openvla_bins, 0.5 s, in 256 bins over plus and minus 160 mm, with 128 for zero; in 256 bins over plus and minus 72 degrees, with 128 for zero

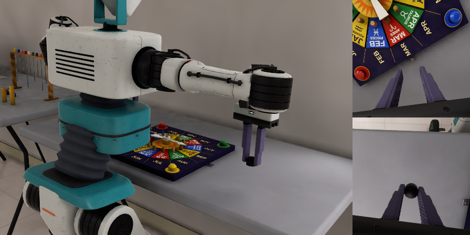R 229 127 1228, -3 96 29, -71 -23 67, 31. L -194 -12 1653, -4 96 28, -88 11 -47, 40. Base. Camera 573, 4 -96 -29

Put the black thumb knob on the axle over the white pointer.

68 105 195 130 94 118 0 58 108 186 128 128 128 79 128 128 128
